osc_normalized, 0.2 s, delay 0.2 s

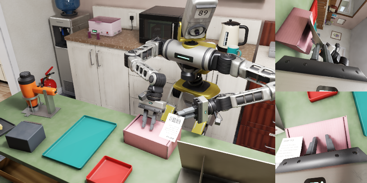R 560 102 92, 42 8 -90, 20 -98 0, 28. L 471 210 146, 82 -56 -12, 10 -7 99, 13. Base. Camera 1250 639 770, -66 -57 -50, -65 76 -2

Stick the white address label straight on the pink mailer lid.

[-0.001, 0.006, 0.005, 0.000, 0.000, 0.000, 0.49, -0.003, 0.021, 0.004, 0.000, 0.000, 0.000, 0.76, 0.000, 0.000, 0.000]
